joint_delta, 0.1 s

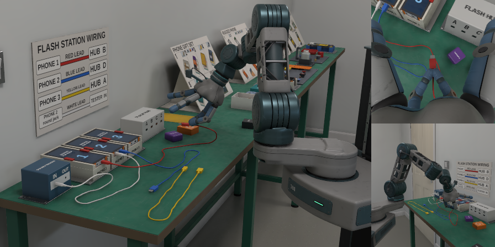R joints 33 78 19 111 -43 39 79, 251 -486 99, 49 -21 -85, -83 -40 -38, 116, tips 0 -126 136, 128 0 134, 0 9 154, -9 0 153. Torso joints 568. Base. Camera 1118 1113 645, -45 -84 -29, -89 46 3

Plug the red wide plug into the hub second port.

R484461518467570458592485t500501500i500500500m499491495r511500493 B500500500
